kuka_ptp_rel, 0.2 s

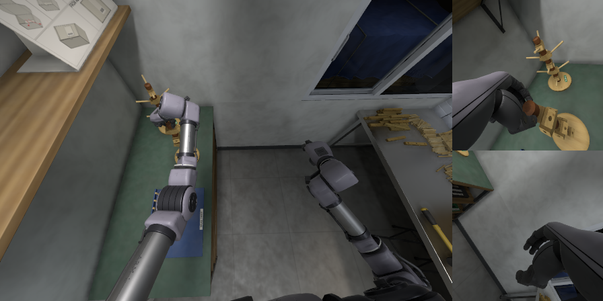R joints -20 40 130 0 -65 20, 419 -435 350, 19 -39 -90, 98 6 18, 43, tips 15 18 124, 23 76 125, 5 76 125, -11 40 66, -27 38 59. L joints 50 -19 51 -44 -83 59, 694 160 381, 0 0 -100, -67 -74 0, 25, tips 15 -27 124, 22 -67 125, 5 -66 125, -11 -40 60, -27 -38 55. Torso joints 722. Base. Camera 221 -13 965, 43 -9 -90, -21 -98 0

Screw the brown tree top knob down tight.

L: PTP_REL {A1 -4.11, A2 2.09, A3 10.90, A4 12.77, A5 4.43, A6 -25.74}
L: GRIP(9.4)
L: SET_thumb({thumb_x 1.1, thumb_y -6.2, thumb_z -3.2})
L: SET_index({index_x 0.0, index_y 2.9, index_z -1.1})
L: SET_middle({middle_x 0.0, middle_y 3.0, middle_z -1.1})
L: SET_ring({ring_x 0.0, ring_y -1.0, ring_z -1.6})
L: SET_little({little_x 0.0, little_y -1.0, little_z -1.7})
